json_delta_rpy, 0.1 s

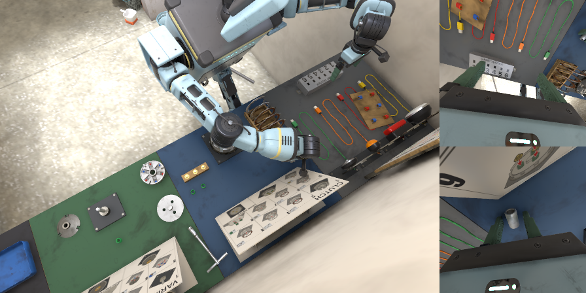R 566 19 15, -16 6 -99, -40 -92 1, 42. L 443 317 259, 1 1 -100, -1 -100 -1, 110. Base. Camera 686 -441 1053, -31 21 -93, 58 82 -1

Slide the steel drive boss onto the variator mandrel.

{"right": {"grip": 0.02}}
